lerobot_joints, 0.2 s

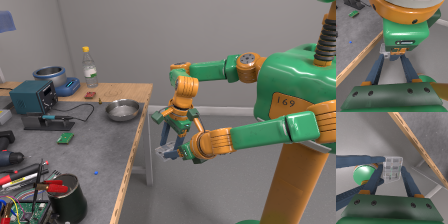R joints 60 64 -55 124 71 -108 -122, 332 -267 63, 11 -19 -98, -12 -98 18, 52. L joints 103 -16 -128 66 1 25 -75, 337 -232 79, -9 -76 -65, -99 12 1, 47. Torso joints 711. Camera 715 166 545, -57 -64 -51, -75 67 -1
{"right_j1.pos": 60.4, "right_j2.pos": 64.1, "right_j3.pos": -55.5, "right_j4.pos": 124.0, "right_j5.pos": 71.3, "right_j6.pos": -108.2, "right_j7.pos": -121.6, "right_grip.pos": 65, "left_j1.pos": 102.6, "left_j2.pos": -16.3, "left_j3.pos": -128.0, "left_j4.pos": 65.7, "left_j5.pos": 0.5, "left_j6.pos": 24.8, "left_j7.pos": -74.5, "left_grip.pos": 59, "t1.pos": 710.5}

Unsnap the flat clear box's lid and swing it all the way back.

{"right_j1.pos": 60.3, "right_j2.pos": 64.1, "right_j3.pos": -55.5, "right_j4.pos": 124.1, "right_j5.pos": 71.3, "right_j6.pos": -108.0, "right_j7.pos": -121.8, "right_grip.pos": 53, "left_j1.pos": 103.4, "left_j2.pos": -16.6, "left_j3.pos": -127.3, "left_j4.pos": 65.4, "left_j5.pos": 0.7, "left_j6.pos": 25.4, "left_j7.pos": -74.0, "left_grip.pos": 46, "t1.pos": 710.5}
